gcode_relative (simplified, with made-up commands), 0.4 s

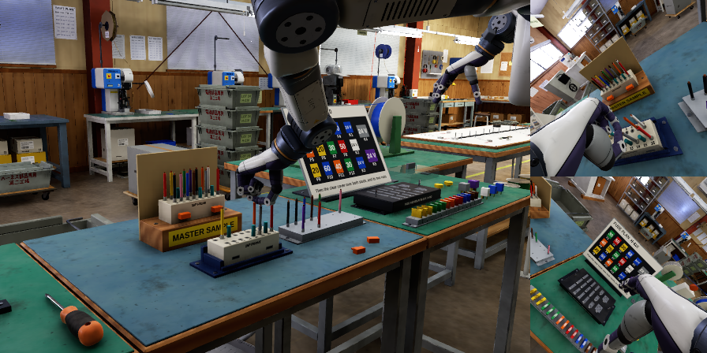R 356 -471 321, 0 0 -100, 100 0 0, 96, tips 15 -12 123, 21 106 124, 4 106 125, -13 107 122, -28 104 102. L 550 205 113, 12 0 -99, -99 -5 -12, 0, tips 18 -41 105, 19 -51 108, 7 -43 70, -10 -40 62, -21 -40 56. Base. Camera -24 963 372, 58 -79 -20, -80 -59 2

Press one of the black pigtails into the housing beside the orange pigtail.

T2 G91 G1 X0.4 Y0.3 Z1.7
T2 M100 (thumb) 0.2 -1.4 -0.5
T2 M100 (middle) 0.1 -0.2 -3.2
T2 M100 (ring) 0.1 -1.2 -2.7
